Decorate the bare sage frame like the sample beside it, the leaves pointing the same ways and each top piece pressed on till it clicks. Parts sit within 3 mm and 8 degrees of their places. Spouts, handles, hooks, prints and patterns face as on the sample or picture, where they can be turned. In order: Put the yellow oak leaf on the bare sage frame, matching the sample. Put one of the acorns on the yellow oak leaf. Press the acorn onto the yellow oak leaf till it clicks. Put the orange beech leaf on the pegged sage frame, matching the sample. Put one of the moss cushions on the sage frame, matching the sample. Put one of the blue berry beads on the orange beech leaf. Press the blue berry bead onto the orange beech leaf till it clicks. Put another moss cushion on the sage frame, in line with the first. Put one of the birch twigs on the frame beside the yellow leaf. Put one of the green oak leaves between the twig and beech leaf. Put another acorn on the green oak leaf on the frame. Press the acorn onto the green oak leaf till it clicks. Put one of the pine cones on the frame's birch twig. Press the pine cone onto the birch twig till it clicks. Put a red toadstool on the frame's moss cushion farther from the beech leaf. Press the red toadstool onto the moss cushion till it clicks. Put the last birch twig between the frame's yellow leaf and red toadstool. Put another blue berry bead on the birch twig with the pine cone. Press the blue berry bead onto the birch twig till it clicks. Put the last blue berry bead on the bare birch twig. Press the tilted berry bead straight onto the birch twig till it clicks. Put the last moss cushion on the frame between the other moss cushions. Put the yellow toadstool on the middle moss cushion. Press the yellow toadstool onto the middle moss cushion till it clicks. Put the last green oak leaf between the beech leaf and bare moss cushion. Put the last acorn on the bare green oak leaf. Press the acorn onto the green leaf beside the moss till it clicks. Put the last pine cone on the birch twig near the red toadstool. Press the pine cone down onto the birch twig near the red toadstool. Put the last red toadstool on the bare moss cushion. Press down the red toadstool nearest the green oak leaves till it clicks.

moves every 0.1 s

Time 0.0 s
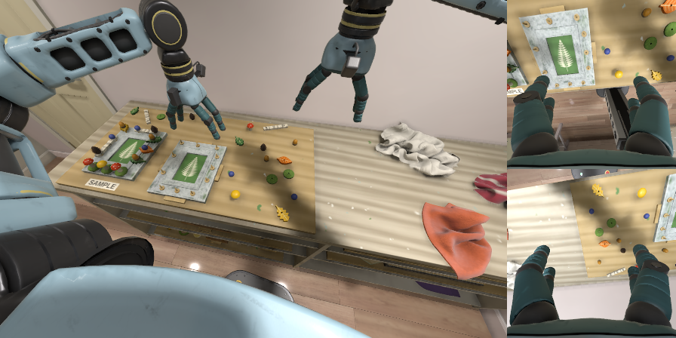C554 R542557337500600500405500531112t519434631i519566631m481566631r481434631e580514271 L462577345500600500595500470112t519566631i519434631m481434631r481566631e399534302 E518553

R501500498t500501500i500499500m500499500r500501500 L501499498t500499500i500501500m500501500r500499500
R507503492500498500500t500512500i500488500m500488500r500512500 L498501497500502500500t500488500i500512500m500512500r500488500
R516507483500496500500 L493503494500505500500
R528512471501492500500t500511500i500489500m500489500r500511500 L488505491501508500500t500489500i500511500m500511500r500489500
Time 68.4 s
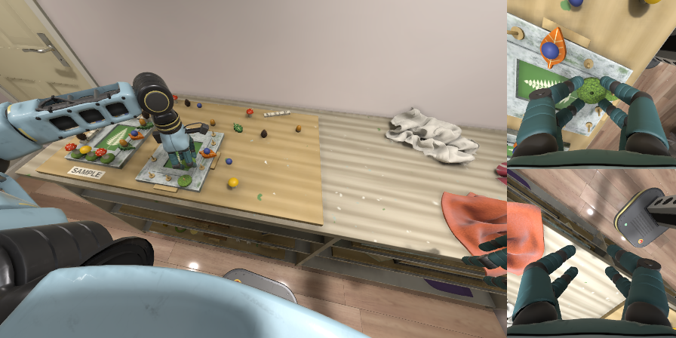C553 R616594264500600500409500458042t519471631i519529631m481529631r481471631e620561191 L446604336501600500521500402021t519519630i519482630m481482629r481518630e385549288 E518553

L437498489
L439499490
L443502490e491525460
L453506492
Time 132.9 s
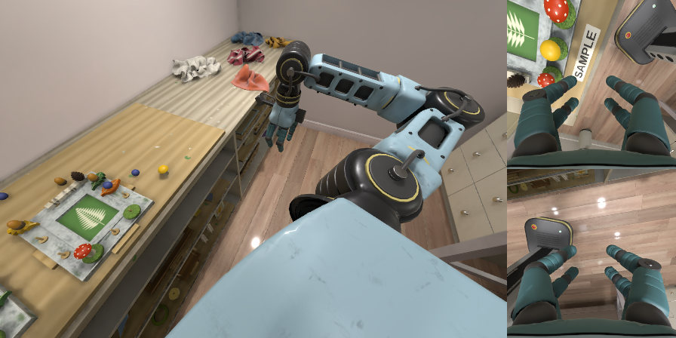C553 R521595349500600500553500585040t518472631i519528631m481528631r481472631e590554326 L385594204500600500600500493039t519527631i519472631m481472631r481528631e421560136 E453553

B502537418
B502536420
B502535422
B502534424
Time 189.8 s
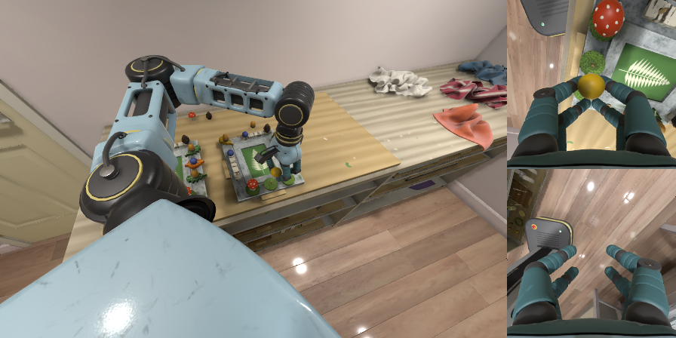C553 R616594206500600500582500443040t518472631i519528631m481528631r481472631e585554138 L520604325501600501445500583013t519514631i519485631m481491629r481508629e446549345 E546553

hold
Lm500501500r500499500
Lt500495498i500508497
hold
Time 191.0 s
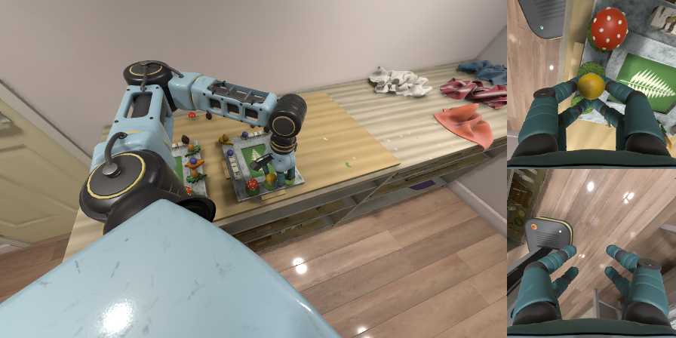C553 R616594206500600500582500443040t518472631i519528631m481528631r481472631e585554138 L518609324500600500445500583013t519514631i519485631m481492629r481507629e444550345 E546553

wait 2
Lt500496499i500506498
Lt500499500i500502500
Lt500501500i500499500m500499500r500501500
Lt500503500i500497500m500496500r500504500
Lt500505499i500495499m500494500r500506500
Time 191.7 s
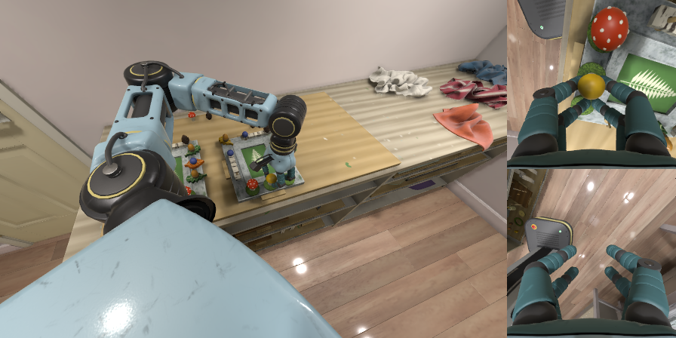C553 R616594206500600500582500443040t518472631i519528631m481528631r481472631e585554138 L518610324500600500445500583016t519516631i519484631m481491629r481508629e444551345 E546553

Lt500509500i500491500m500488502r500512502
L499500500t500507500i500494500m500489502r500512502
Lm500491502r500510502
Lt500501500
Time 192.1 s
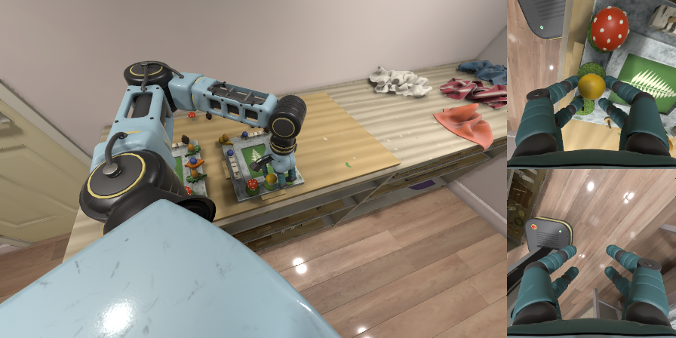C553 R616594206500600500582500443040t518472631i519528631m481528631r481472631e585554138 L518610324500600500445500583031t519524631i519477631m481480631r481520631e444551345 E546553

hold
L499498500t500504500i500495500m500494500r500506500
L499487499m500494500r500506500e500494500
L500475499e500488500
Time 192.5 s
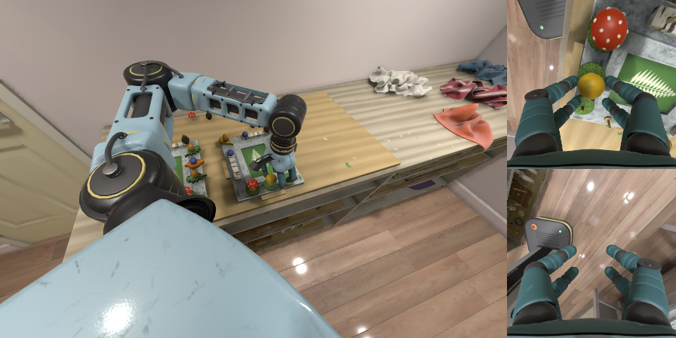C553 R616594206500600500582500443040t518472631i519528631m481528631r481472631e585554137 L518609324500600500445500583036t519527631i519474631m481475631r481525631e444550345 E546553

L500473499e501489500
L499479499
L499489500
L499495500
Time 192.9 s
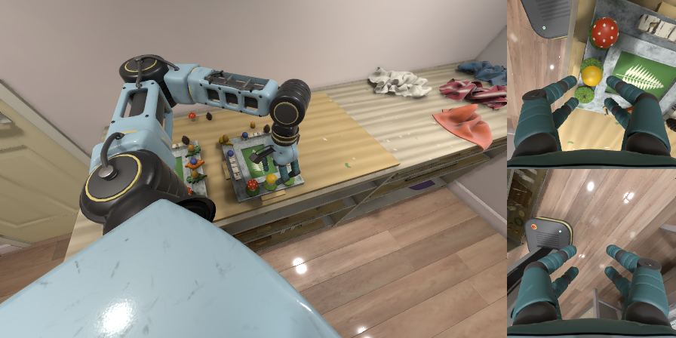C553 R616595206500600500582500443040t518472631i519528631m481528631r481472631e584554138 L518601324500600500445500583040t519528631i519472631m481472631r481528631e444548345 E546553

hold
Lt500495500i500505500m500505500r500495500
hold
Lm500505500r500495500
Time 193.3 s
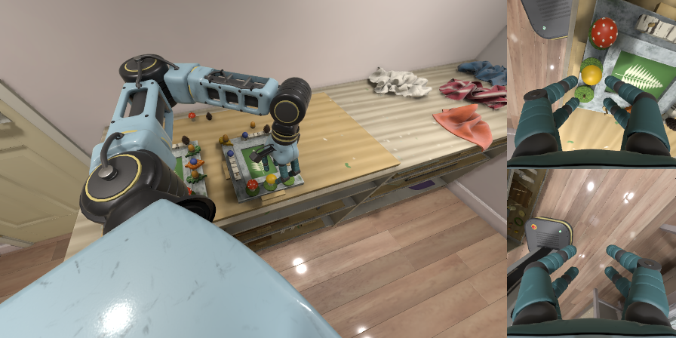C553 R616595206500600500582500443040t518472631i519528631m481528631r481472631e584554137 L518601324500600500445500583034t519525631i519475631m481475631r481525631e444548344 E546553

Lt500495500i500505500m500505500r500495500
Lt500496500i500505500m500505500r500495500
Lt500496500i500505500m500505500r500495500
Lt500496500i500505500m500505500r500495500
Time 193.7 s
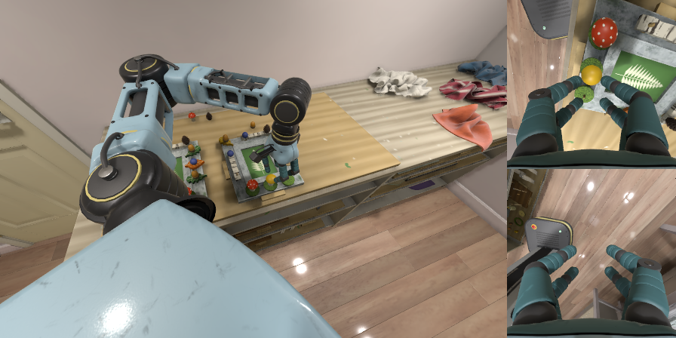C553 R616595206500600500582500443040t518472631i519528631m481528631r481472631e584554137 L518601324500600500445500583023t519520631i519480631m481480631r481520631e444548344 E546553

Lt500496500i500505500m500505500r500495500
Lt500496500i500505500m500505500r500495500
Lt500496500i500505500m500505500r500495500
Lt500496500i500505500m500505500r500495500
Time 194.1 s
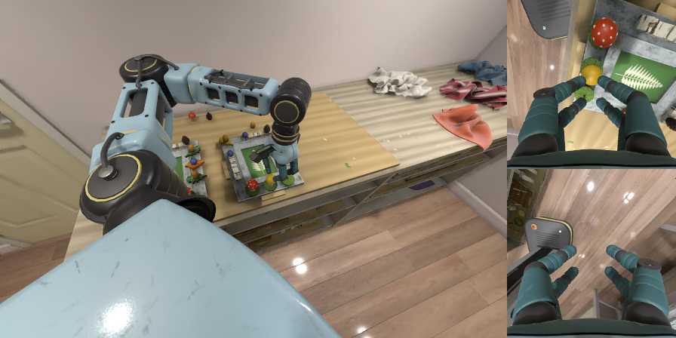C553 R616595206500600500582500443040t518472631i519528631m481528631r481472631e584554137 L518601324500600500445500583013t519515631i519485631m481486631r481514631e444548344 E546553

Lt500496500i500505500m500505500r500495500
Lt500496500i500505500m500505500r500495500
Lt500496500i500505500m500505500r500495500
Lt500496500i500505500m500505500r500495500
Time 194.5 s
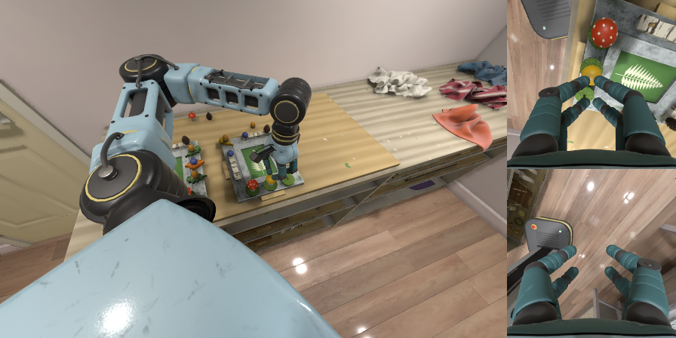C553 R616595206500600500582500443040t518472631i519528631m481528631r481472631e584554137 L518601324500600500445500583003t519510631i519491631m481491631r481509631e444548344 E546553

Lt500496500i500505500m500505500r500495500
Lt500495500
L499504499t500498499i500503498m500504498r500496498
L499508499t500494498i500509496m500510496r500490496
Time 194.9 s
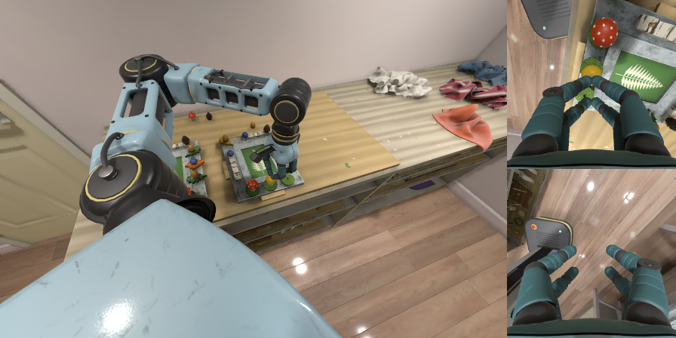C553 R616595206500600500582500443040t518472631i519528631m481528631r481472631e584554137 L518601324500600500445500583000t519507631i519494631m481493632r481507632e444548345 E546553

L499512500t499496498i500507497m500507497r500493497
L499514500t500493497i500511496m500511495r500489495
L499515500t500491496i500514494m500515493r500485493
hold
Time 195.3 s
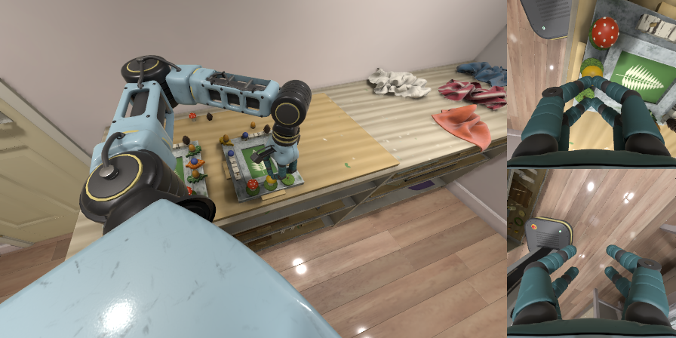C553 R616595206500600501582500443040t518472631i519528631m481528631r481472631e585554139 L518602325499600501445499583000t519508630i519495630m481494631r481506631e445548346 E546553

hold
hold
L498505500t500493497i500510495m500511494r500489494
L498497500t500503500i500498499m500499498r500501498
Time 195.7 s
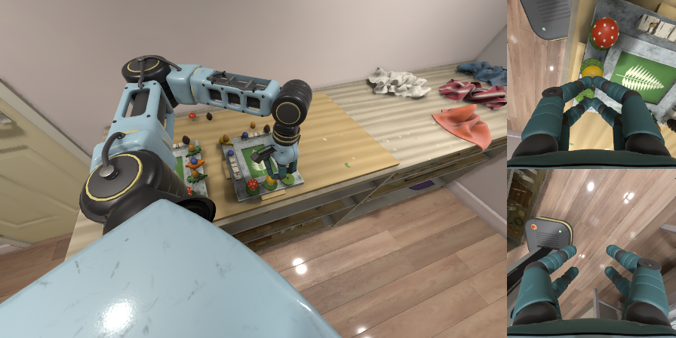C553 R616595206500600500582500443040t518472631i519528631m481528631r481472631e585554138 L518602325498600500445499583000t519507630i519495630m481494631r481506631e445548345 E546553

L499489500500500498500t500514501i500484501m500485500r500515500
L499481500t500519501i500479501m500480500r500520500
L498475499
L498476498
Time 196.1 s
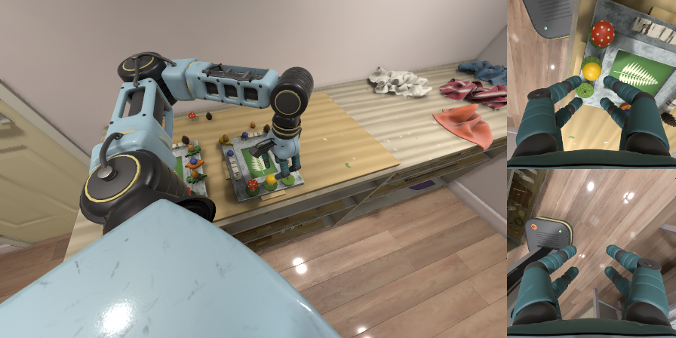C553 R616594206500600500582500443040t518472631i519528631m481528631r481472631e585554137 L518596324500600500445500583032t519525631i519477631m481477631r481523631e444547344 E546553

L499483499
hold
hold
hold
hold
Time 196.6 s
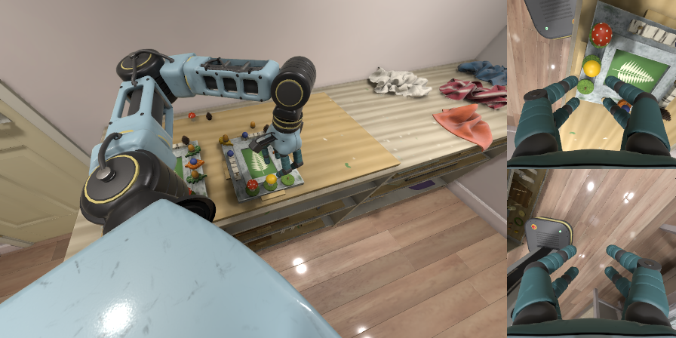C553 R616594206500600500582500443040t518472631i519528631m481528631r481472631e584554137 L518593324500600500445500583036t519526631i519474631m481474631r481526631e444546344 E546553

B497502496
B487507484
B473515467
B461523453
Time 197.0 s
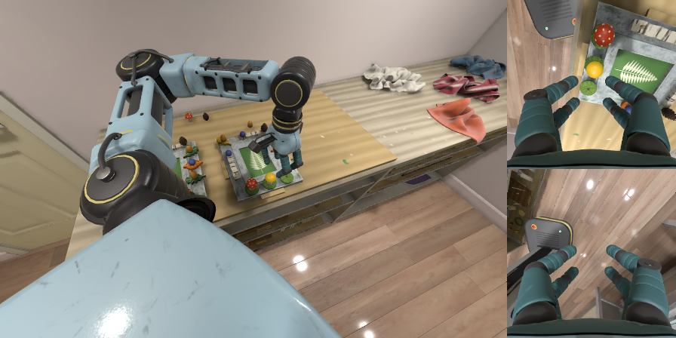C554 R615595205499600500582500443040t518472631i519528631m481528631r481472631e582554136 L517593323499600500445500583036t519526631i519474631m481474631r481526631e442546343 E546553

B454528444
B452529441
B454528443
B461523452
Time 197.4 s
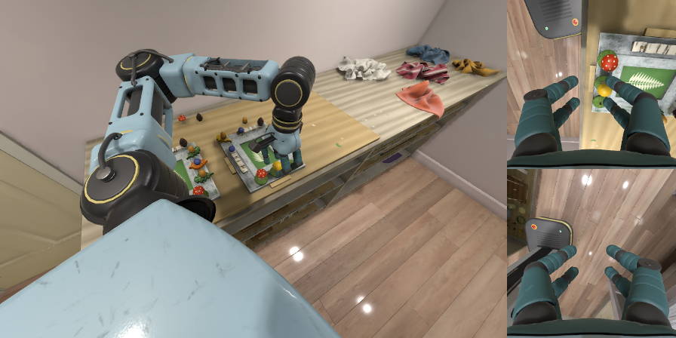C553 R616594206500600501582500443040t518472631i519528631m481528631r481472631e585554138 L518592324500600500445500583036t519526631i519474631m481474631r481526631e445546345 E546553

B472516465
B486508483
hold
hold
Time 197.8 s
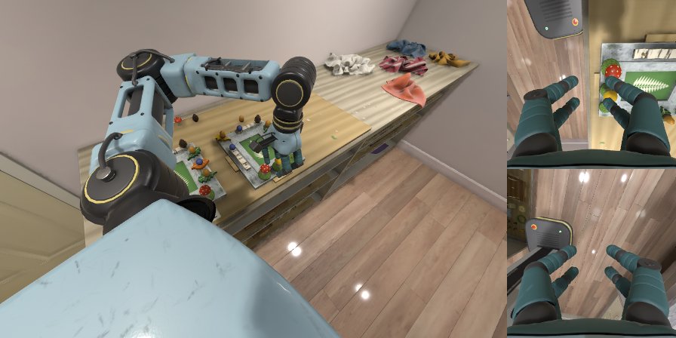C553 R616594206501600501582500443040t518472631i519528631m481528631r481472631e586554138 L518592324500600500445500583036t519526631i519474631m481474631r481526631e446546345 E546553

hold
hold
hold
hold
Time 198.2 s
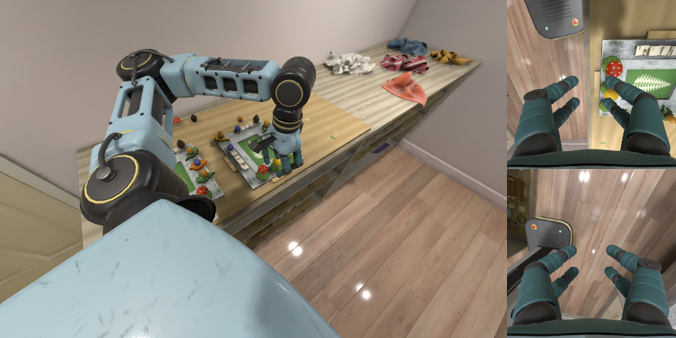C553 R616594206500600500582500443040t518472631i519528631m481528631r481472631e584554137 L518593324500600500445500583036t519526631i519474631m481474631r481526631e444546344 E546553

hold
hold
hold
hold
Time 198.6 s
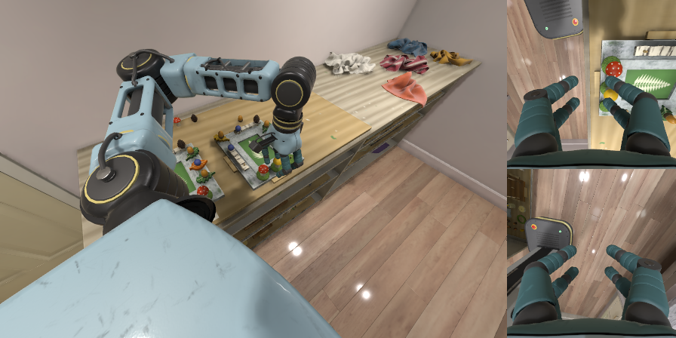C553 R616595206500600500582500443040t518472631i519528631m481528631r481472631e584554137 L518593324500600500445500583036t519526631i519474631m481474631r481526631e444546344 E546553

L486499505500495500500
L473500512500490500500
L458501520500485500500
L448503524500482500500
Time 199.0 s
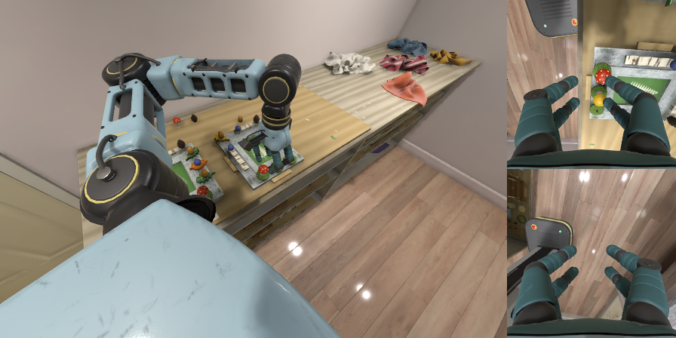C553 R616595206500600500582500443040t518472631i519528631m481528631r481472631e584554137 L510593328500600500437500578036t519526631i519474631m481474631r481526631e435547341 E546553

L442504525500480500500
L440504525500479500500
L440504524500479501500
L440504524500480501500
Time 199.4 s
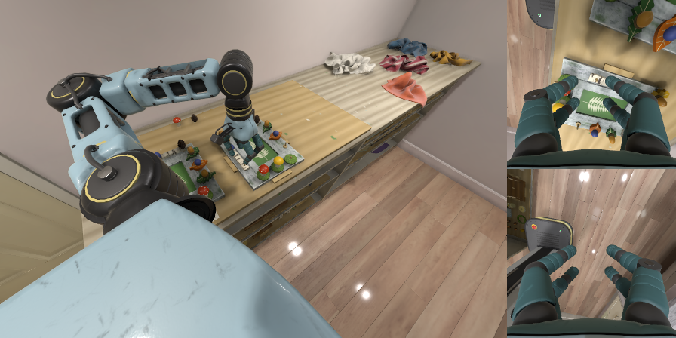C553 R616594206500600500582500443040t518472631i519528631m481528631r481472631e585554137 L490594337501600500420501559036t519526631i519474631m481474631r481526631e415551327 E546553

L440504523500480501500e462512452
L439504523500481501500e467513452
L439504521500481501500e475512455
L438504520501481501500
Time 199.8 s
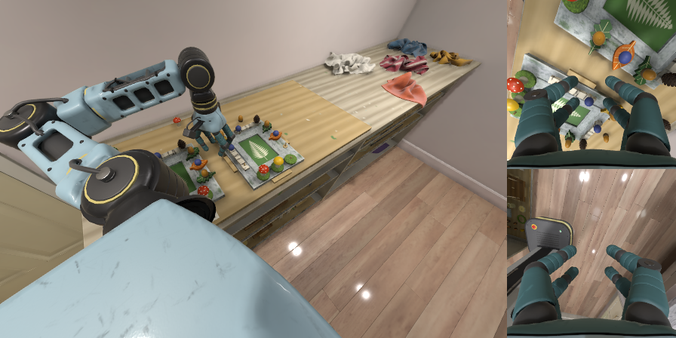C553 R616595206500600500582500443040t518472631i519528631m481528631r481472631e585554138 L469596345501600499408501539036t519526631i519474631m481474631r481526631e402556310 E546553

L438504519500481501500
L438504518500481501500e485494460
L438503517500481501500e490493467
L437503516501481502500e493495471
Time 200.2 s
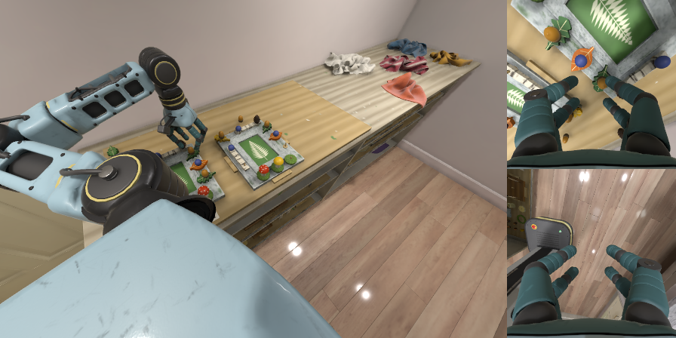C553 R616595206500600500582500443040t518472631i519528631m481528631r481472631e585554138 L447597352501600499401502516036t519526631i519474631m481474631r481526631e397556295 E546553

L437504515501481502500
L436505514501482501500
L436507513500482501500
L436507512500482501500e498502486
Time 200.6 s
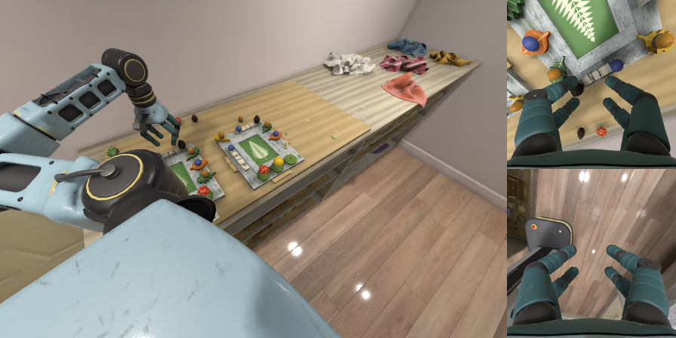C553 R616595206500600500582500443040t518472631i519528631m481528631r481472631e585554138 L425600357501600500400501494036t519526631i519474631m481474631r481526631e395555287 E546553

L437508510500481501500
L437508509500481501500
L437509508500482501500
L436509507501482501500
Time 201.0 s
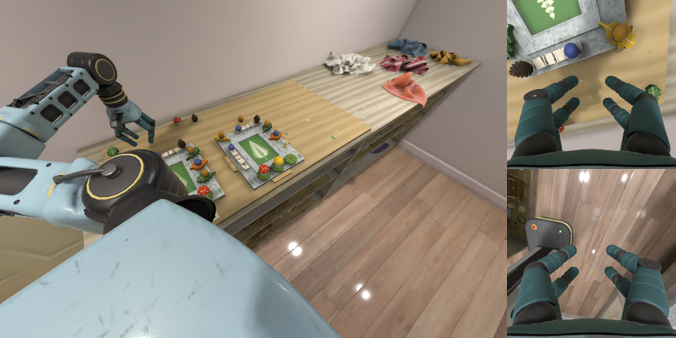C553 R616594206500600500582500443040t518472631i519528631m481528631r481472631e585554138 L402602360501600499404501471036t519526631i519474631m481474631r481526631e395555285 E546553

L436509505501482501500
L436508504501482501500
L437508502500482502500
L440509501500483502500
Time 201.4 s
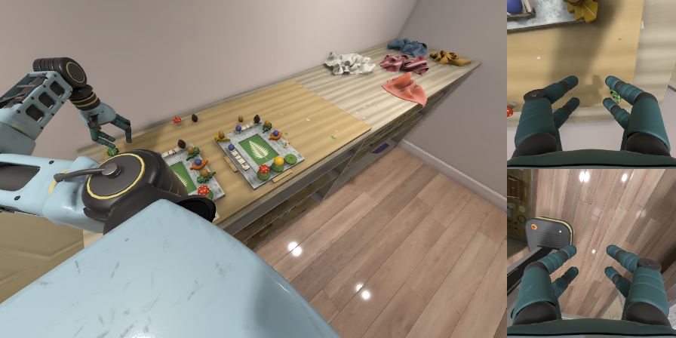C553 R616594206500600500582500443040t518472631i519528631m481528631r481472631e585554138 L379605361502600500413501451036t519526631i519474631m481474631r481526631e395555287 E546553

L451510501500485502500
L463511500500489501500
L479508500500494501500
hold
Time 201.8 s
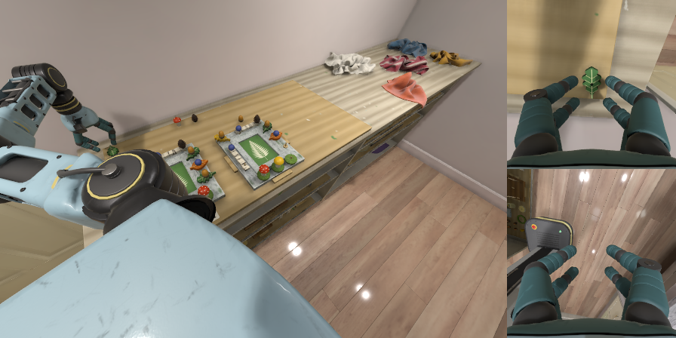C553 R616594206500600500582500443040t518472631i519528631m481528631r481472631e585554138 L365609361501600499421501439036t519526631i519474631m481474631r481526631e396555292 E546553

hold
hold
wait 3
L501499500
hold
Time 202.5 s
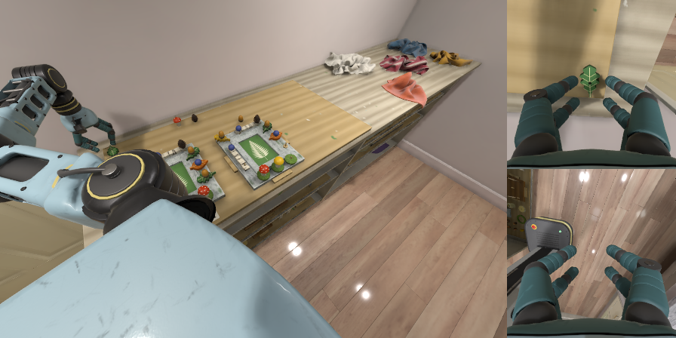C553 R616594206500600500582500443040t518472631i519528631m481528631r481472631e585554138 L364609361500600500421500438036t519526631i519474631m481474631r481526631e396555292 E546553

hold
hold
L502514500500499500500
L503526501501498500500e501513498
L503529501
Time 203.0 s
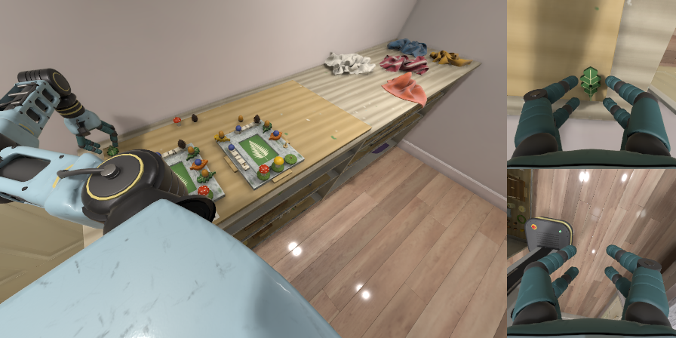C553 R616594206500600500582500443040t518472631i519528631m481528631r481472631e585554138 L365613362500600500422500438036t519526631i519474631m481474631r481526631e396557292 E546553

L502521500
L501511499
hold
hold
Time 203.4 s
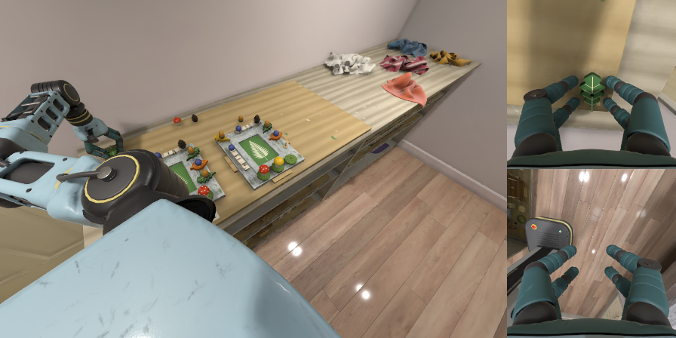C553 R616595206500600500582500443040t518472631i519528631m481528631r481472631e585554138 L365619362500600501422501437036t519526631i519474631m481474631r481526631e396559292 E546553

Lt500494500i500504500m500505500r500495500
L500500500t500490500
Lt500495500i500504500m500505500
Lt500495500i500504500m500505500r500495500
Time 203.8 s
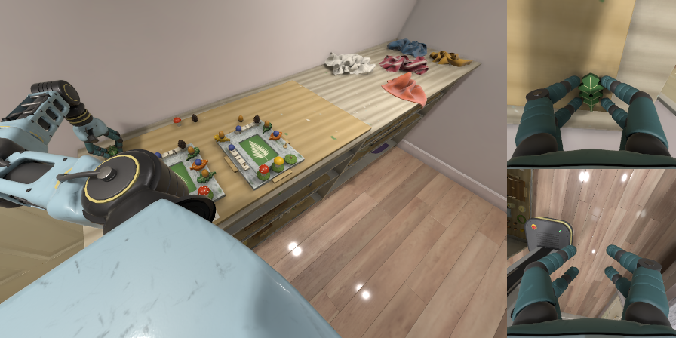C553 R616595206500600500582500443040t518472631i519528631m481528631r481472631e585554138 L365619362500600500422500437026t519519631i519477631m481478631r481522631e396559292 E546553

Lt500497500i500504500m500505500r500495500
Li500504500
Lt500499499i500502499m500502499r500498499
Lt500496498i500507498m500507497r500494498
Lt500492497i500512496m500512495r500489496
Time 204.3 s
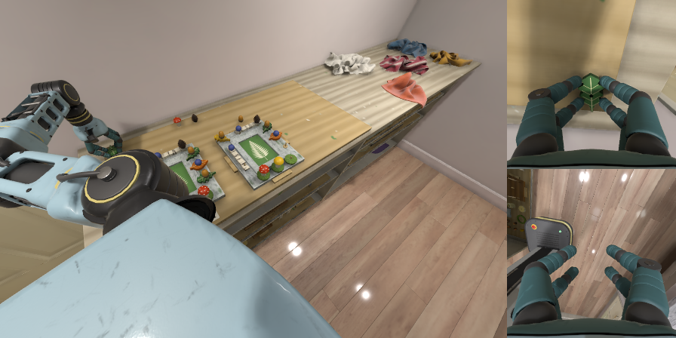C553 R616594206500600500582500443040t518472631i519528631m481528631r481472631e585554138 L365619362500600500422501437023t519518631i519480631m481482631r481519631e396559292 E546553

Li500513496m500513496r500488496
L500499500i500512496r500488496
L501492500m500511496
L505484500500501500500
